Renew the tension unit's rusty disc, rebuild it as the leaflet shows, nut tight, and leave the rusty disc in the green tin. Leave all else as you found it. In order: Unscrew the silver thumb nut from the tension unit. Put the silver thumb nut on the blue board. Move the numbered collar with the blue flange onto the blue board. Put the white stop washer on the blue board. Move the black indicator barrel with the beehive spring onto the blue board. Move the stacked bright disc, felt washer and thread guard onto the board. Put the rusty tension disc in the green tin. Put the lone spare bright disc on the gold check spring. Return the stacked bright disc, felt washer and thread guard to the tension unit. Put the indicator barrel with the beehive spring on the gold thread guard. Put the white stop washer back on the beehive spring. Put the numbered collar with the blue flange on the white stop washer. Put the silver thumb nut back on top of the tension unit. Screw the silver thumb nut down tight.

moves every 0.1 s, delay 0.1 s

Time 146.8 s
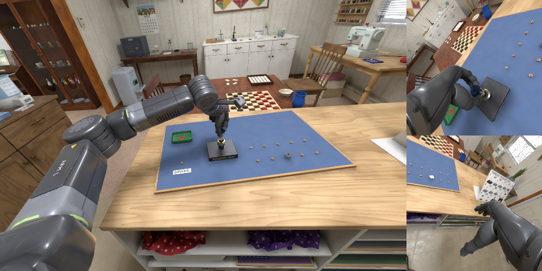C536 R603548267500600500551500586096t515488623i521606624m504606625r487607622l472604602e601503164 L510592380500600500459500409024t515473624i524434625m507433625r490458556l478458551e426557328 E531529

L501505498
L501505498
hold
Lt502490497r500499500
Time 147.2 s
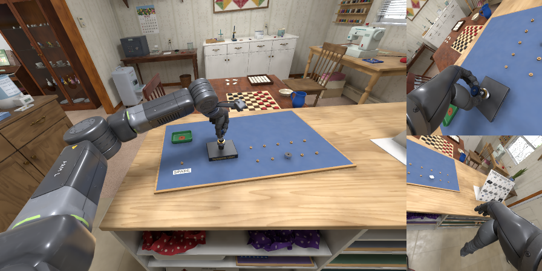C536 R603548267500600500551500586096t515488623i521606624m504606625r487607622l472604602e601503164 L511594380500600500459500409024t515473624i524434625m507433625r490458556l478458551e426558328 E531529

L500500498
hold
hold
L500503498
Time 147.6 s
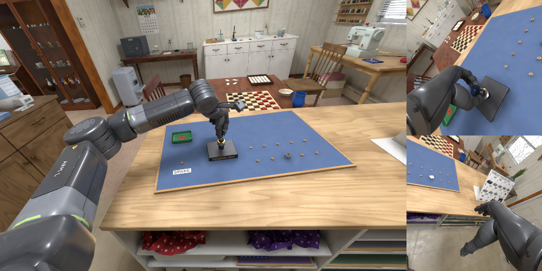C536 R603548267500600500551500586096t515488623i521606624m504606625r487607622l472604602e601503164 L511594380500600500459500409024t516473624i524434625m507433625r490457556l478458551e426558328 E531529

L500505498
L500505498
hold
hold
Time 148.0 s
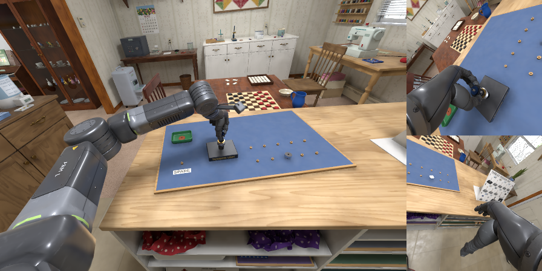C536 R603548267500600500551500586096t515488623i521606624m504606625r487607622l472604602e601503164 L511596380500600500459500409024t516473624i524434625m507433625r490457556l478458551e426559328 E531529

Lt500490498
hold
Lt500495499i500502499m500503499
L500500498500499500500t501500500i500499500m500501500
Lt500501500m500499500
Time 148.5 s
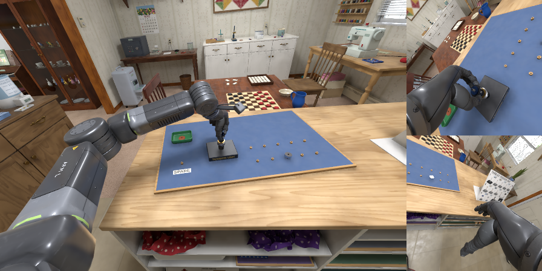C536 R603548267500600500551500586096t515488623i521606624m504606625r487607622l472604602e601503164 L511596380500600500459500409024t516473624i524434625m507433625r490457556l478458551e426559328 E531529

Lt500501500i500498500m500498500
Lt500502500i500498500m500497500
Lt500503500i500497500m500497500
Lt500505500i500495500m500495500r500502503l500502503
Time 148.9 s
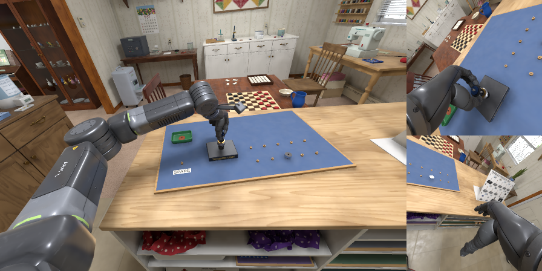C536 R603548267500600500551500586096t515488623i521606624m504606625r487607622l472604602e601503164 L510596380500600500460500408030t516476624i524431625m507430625r490457556l478458551e426559328 E531529

Lt499504500r500503504
Lr500502507l501502506
L501499499l501500504
L501490499i499499500r500500504l501500502
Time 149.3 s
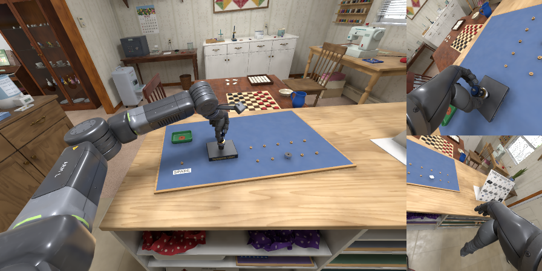C536 R603548267500600500551500586096t515488623i521606624m504606625r487607622l472604602e601503164 L511596380500600500460500408038t515479624i524427625m507426625r490460563l479460556e426559328 E531529

L502479498r500500502l500500502
L512470495r500500502
L526471492r500500502l500501503
L543484489t500496500i500502500m499502500r500500501l501500501e543490509
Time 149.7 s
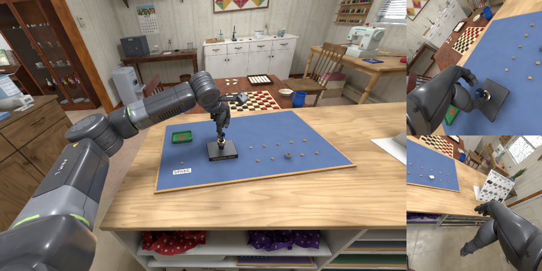C536 R603548267500600500551500586096t515488623i521606624m504606625r487607622l472604602e601503164 L515586379500600500460500408038t515480624i523426625m507426625r490460565l478461559e431555329 E531529

L552501487t500499500i500501500r500500501l501500501e549495508
L555515486t500497500i500501500e551502506
L555522486t500501500i500501500m500501500e551508503
L553527486e551511500
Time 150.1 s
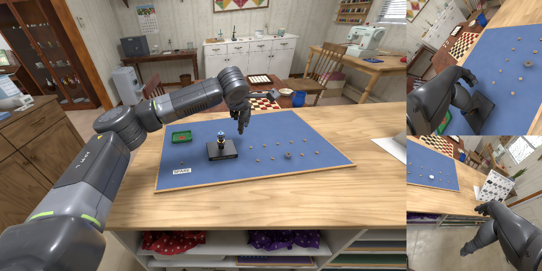C536 R603548267500600500551500586096t515488623i521606624m504606625r487607622l472604602e601503164 L535589374500600499460499408034t515477624i523428625m506428625r490460566l479461559e449554331 E531529

L553528486501501500500t500501500e551512497
L553527487t500497500m500501500r500500499e553512494
L553528487t500499500i500501500r500501500e554513490
L552527487t500497500m500502500r500500499e554513486
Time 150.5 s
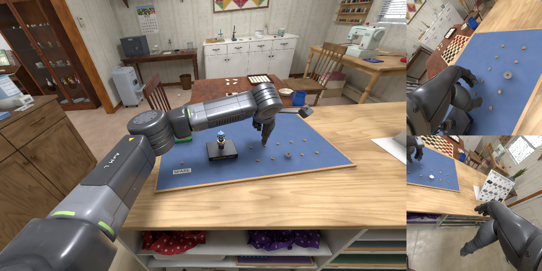C536 R603548267500600500551500586096t515488623i521606624m504606625r487607622l472604602e601503164 L556600370499600500459499409032t515476624i523429625m506429625r490460566l479461559e468558330 E531529

L550526486t499500500m500501500r500500501e553513482
L541522488t500497500m500501500r500499500e545511483
L530515491t500501500m500499500
L515509495
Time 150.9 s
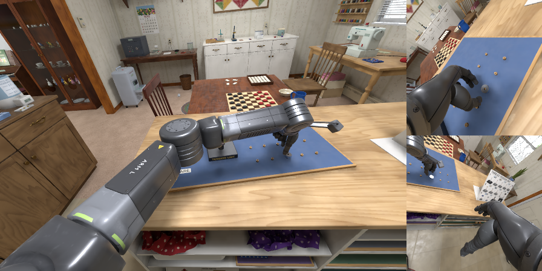C536 R603548267500600500551500586096t515488623i521606624m504606625r487607622l472604602e601503164 L573608366499600500459499409030t515475624i523429625m506430625r490459566l479461560e484561324 E531529

hold
Lr500501500
hold
L500500498
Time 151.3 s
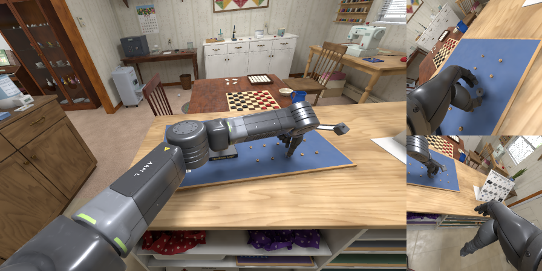C536 R603548267500600500551500586096t515488623i521606624m504606625r487607622l472604602e601503164 L574609366500600500460500409032t515477624i523429625m506429625r490460566l479461560e486562323 E531529

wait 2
L499505498
L499511498
L499515498
L500514499t500498500i500501500m500503500
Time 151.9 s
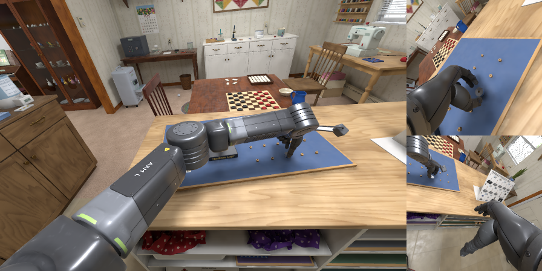C536 R603548267500600500551500586096t515488623i521606624m504606625r487607622l472604602e601503164 L574612366500600500460500409032t515477624i523429625m506429625r490460566l479461560e486564323 E531529

L500510498t500496500i500507500m500505500
Lt500496500i500509500
Lt500496500i500504500m500505500
L499500498t500496500i500504500m500505500
